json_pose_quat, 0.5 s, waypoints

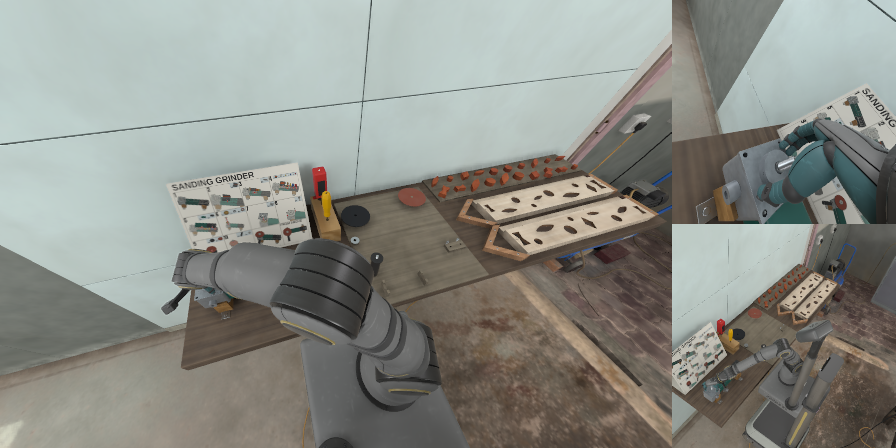R 369 403 114, 0 2 -100, 87 50 0, 52, tips 13 6 105, 18 71 105, 3 71 105. Base. Camera 14 139 674, 63 -17 -76, -27 -96 0
{"arm": {"position": [0.369, 0.403, 0.114], "rotation": [0.006, -0.500, -0.866, -0.005], "gripper": 0.052, "thumb": [0.013, 0.006, 0.105], "index": [0.018, 0.071, 0.105], "middle": [0.003, 0.071, 0.105]}, "base": [0.000, 0.000, 0.000]}

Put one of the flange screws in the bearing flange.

{"arm": {"position": [0.381, 0.386, 0.152], "rotation": [0.003, -0.490, -0.872, -0.004], "gripper": 0.035, "thumb": [0.013, 0.017, 0.105], "index": [0.018, 0.061, 0.105], "middle": [0.003, 0.061, 0.105]}}
